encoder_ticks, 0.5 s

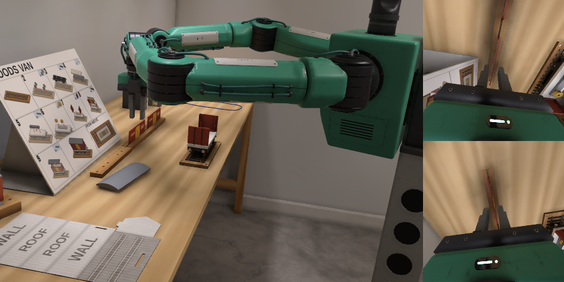R joints 97 -4 -104 47 -75 84 123, 720 73 86, 0 0 -100, -96 -29 0, 21. L joints 88 39 -85 85 88 -93 -27, 672 234 86, 0 -1 -100, -95 -30 0, 21. Torso joints 586. Base. Camera -123 1309 463, 42 -85 -32, -88 -47 8
3151,1997,867,2588,1190,3007,3452,21,3047,2488,1083,3010,3049,987,1744,21,586,0,0,2048

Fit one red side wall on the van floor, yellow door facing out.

3143,1997,864,2589,1186,2999,3453,21,3002,2486,1072,3007,3013,1027,1738,21,596,0,0,2048
